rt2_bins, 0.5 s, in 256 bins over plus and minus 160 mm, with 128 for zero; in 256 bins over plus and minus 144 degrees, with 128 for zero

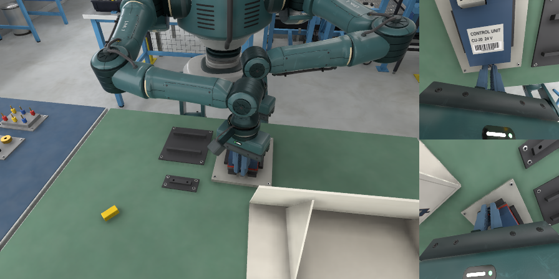R 480 -6 892, 1 0 -100, -58 -81 -1, 8. L 345 36 893, -1 0 -100, -58 -81 0, 8. Base. Camera 910 -93 1400, -73 2 -68, 6 100 -3

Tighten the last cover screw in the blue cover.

0 128 129 128 128 128 138 203 128 127 128 128 128 138 202 128 128 128
